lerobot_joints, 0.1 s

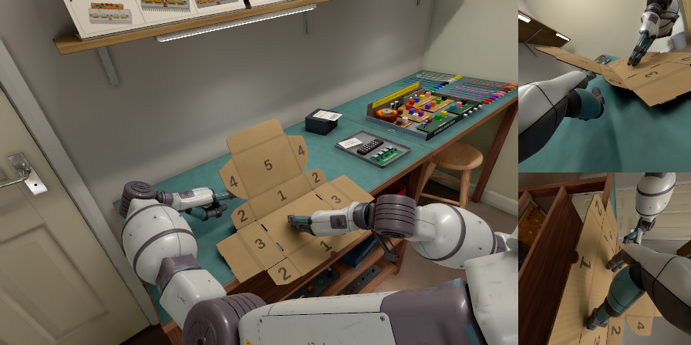R joints 38 14 -48 126 -20 -68 -26, 607 62 821, 74 -33 -59, 46 89 7, 119, tips 25 -14 152, 26 127 154, 6 130 155. L joints 76 32 -25 55 98 -97 -87, 811 293 823, -2 -36 -93, 6 93 -36, 0, tips 34 -100 110, 36 -178 119, 8 -45 85. Torso joints 423. Base. Camera 159 499 1431, 72 -42 -56, -57 -82 -11
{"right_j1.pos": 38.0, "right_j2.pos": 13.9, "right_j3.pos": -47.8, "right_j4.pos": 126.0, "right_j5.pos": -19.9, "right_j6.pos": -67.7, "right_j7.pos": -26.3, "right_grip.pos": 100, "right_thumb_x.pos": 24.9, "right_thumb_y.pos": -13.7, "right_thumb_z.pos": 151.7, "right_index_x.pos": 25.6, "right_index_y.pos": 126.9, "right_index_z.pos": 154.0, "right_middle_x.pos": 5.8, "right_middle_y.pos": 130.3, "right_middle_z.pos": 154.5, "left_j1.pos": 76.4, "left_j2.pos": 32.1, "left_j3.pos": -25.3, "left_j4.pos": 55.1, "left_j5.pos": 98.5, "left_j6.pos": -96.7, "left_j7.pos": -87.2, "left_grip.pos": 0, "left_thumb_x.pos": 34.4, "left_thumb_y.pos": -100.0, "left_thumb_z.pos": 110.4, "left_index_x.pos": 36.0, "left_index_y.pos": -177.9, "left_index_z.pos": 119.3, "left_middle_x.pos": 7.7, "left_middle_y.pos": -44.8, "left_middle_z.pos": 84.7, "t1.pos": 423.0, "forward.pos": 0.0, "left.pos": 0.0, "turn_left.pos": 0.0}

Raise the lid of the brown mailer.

{"right_j1.pos": 38.8, "right_j2.pos": 13.2, "right_j3.pos": -47.5, "right_j4.pos": 125.4, "right_j5.pos": -18.2, "right_j6.pos": -70.9, "right_j7.pos": -27.4, "right_grip.pos": 90, "right_thumb_x.pos": 21.8, "right_thumb_y.pos": -14.1, "right_thumb_z.pos": 151.7, "right_index_x.pos": 31.0, "right_index_y.pos": 118.3, "right_index_z.pos": 156.5, "right_middle_x.pos": 5.7, "right_middle_y.pos": 130.2, "right_middle_z.pos": 154.5, "left_j1.pos": 73.2, "left_j2.pos": 34.8, "left_j3.pos": -24.8, "left_j4.pos": 63.7, "left_j5.pos": 100.5, "left_j6.pos": -98.7, "left_j7.pos": -83.9, "left_grip.pos": 0, "left_thumb_x.pos": 34.2, "left_thumb_y.pos": -99.8, "left_thumb_z.pos": 110.6, "left_index_x.pos": 38.5, "left_index_y.pos": -179.3, "left_index_z.pos": 117.8, "left_middle_x.pos": 7.7, "left_middle_y.pos": -45.0, "left_middle_z.pos": 84.7, "t1.pos": 422.6, "forward.pos": 0.1, "left.pos": 0.0, "turn_left.pos": 0.0}
